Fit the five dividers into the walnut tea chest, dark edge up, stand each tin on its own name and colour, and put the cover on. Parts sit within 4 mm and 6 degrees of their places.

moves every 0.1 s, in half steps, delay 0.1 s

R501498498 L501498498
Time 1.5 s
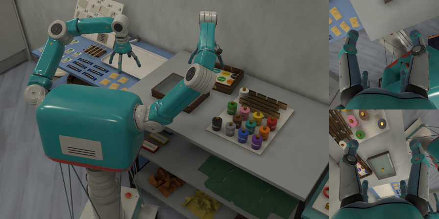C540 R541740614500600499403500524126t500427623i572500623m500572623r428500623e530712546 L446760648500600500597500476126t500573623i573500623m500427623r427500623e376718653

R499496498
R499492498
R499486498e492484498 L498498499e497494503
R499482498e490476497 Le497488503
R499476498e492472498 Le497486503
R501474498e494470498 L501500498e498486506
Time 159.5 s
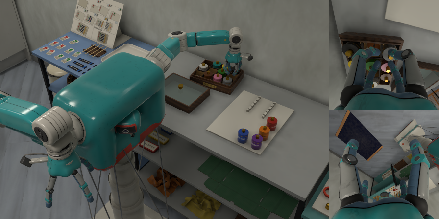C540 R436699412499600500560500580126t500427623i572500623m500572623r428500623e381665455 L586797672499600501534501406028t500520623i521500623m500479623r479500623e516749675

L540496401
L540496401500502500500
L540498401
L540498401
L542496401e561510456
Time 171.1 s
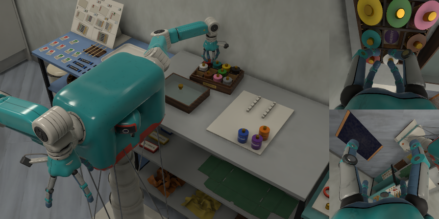C540 R436699412499600500560500580126t500427623i572500623m500572623r428500623e381665455 L559797705500600501530501405028t500521623i521500623m500479623r480500623e490748681

L519496395e502522494
L520496392
L518498391500502500500
L518498391
L518498391
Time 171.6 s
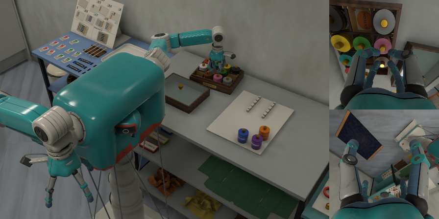C540 R436699412499600500560500580126t500427623i572500623m500572623r428500623e381665455 L564797677501600502529501404028t500521623i521500623m500479623r480500623e493753679

L520496392
L520496392e550484497
L520498392499502502500e559480495
L518498391
L520498390
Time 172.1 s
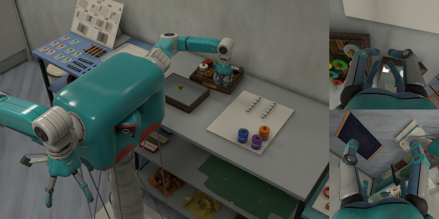C540 R436699412499600500560500580126t500427623i572500623m500572623r428500623e381665455 L570797647500600502529502404028t500521623i521500623m500479623r480500623e507751677

L520498392
L518496391
L518496391
L518496391498502499500
L520496390e582506447
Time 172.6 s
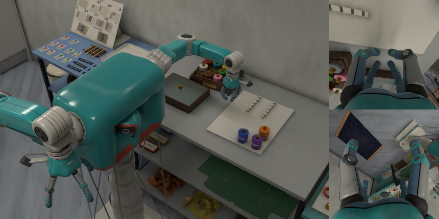C540 R436699412499600500560500580126t500427623i572500623m500572623r428500623e381665455 L575797618500600502528502404028t500521623i521500623m500479623r480500623e529749669

L518496389498502501500e582508439
L517498393e582494432
L518498399e570508429
L516498407e559516431
L513498419e550510436
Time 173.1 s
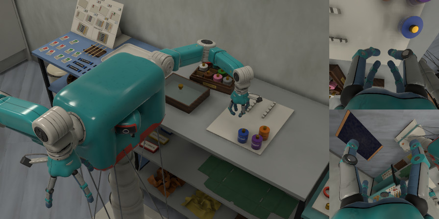C540 R436699412499600500560500580126t500427623i572500623m500572623r428500623e381665455 L580797592499600501528502404028t500521623i521500623m500479623r480500623e546750655

L511498435e537508445
L508498446
L504502460
L503502474e514500477
hold
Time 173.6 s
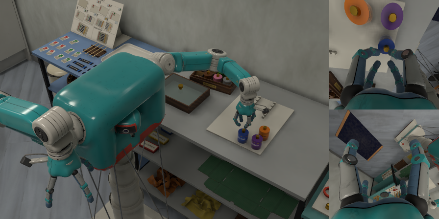C540 R436699412499600500560500580126t500427623i572500623m500572623r428500623e381665455 L583797574499600501527501404028t500521623i521500623m500479623r480500623e557753640

L501498498
hold
hold
hold
L499510502
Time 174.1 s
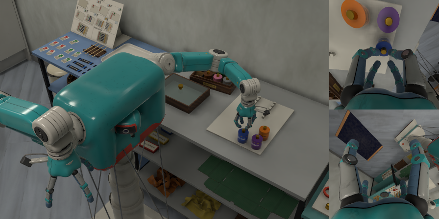C540 R436699412499600500560500580126t500427623i572500623m500572623r428500623e381665455 L584798573499600501527501404028t500521623i521500623m500479623r480500623e557753640

L499524502
L499530502
L499526502t500495500i497500500m500504500r504500500
L499520502i496500500m500505500
L500514500t500494500i496500500m500505500r504500500
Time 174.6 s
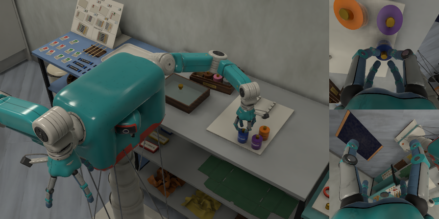C540 R436699412499600500560500580126t500427623i572500623m500572623r428500623e381665455 L584803574499600500527501404026t500520623i520500623m500480623r480500623e556755640

L500506500t500495500i496500500m500505500r505500500
Lt500495500i496500500m500505500
Lt500495500i495500500m500505500r505500500
Lt500500499i495500500m500503500r505500500
Li495500500m500500499r501500500
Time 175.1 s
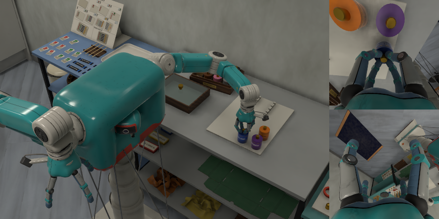C540 R436699412499600500560500580126t500427623i572500623m500572623r428500623e381665455 L584805574500600500527500404013t500512624i514500623m500486624r487500624e556756640

Lt500493497i494500497m500508496r507500497
Lt500487494i487500492m500515492r514500492
Lt500484492i481500488m500521488r520500487
L500496500
L500482500i482500489
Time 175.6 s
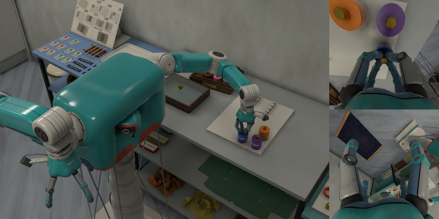C540 R436699412499600500560500580126t500427623i572500623m500572623r428500623e381665455 L584806574499600501527501404010t500511623i512500623m500488623r488500623e556756640

L498466499
L498444501
L498430506e511458505
L497420520e508434518
L493422542
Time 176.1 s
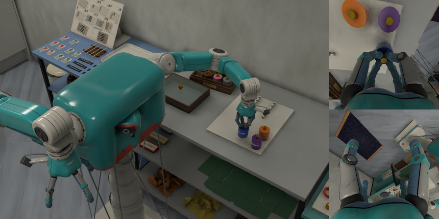C540 R436699412499600500560500580126t500427623i572500623m500572623r428500623e381665455 L584793575500600500527501404010t500511623i512500623m500488623r488500623e557747642

L488442571
L484468595e446442581
L484486595e439444577
L485494583e442458564
L484494577e445490552
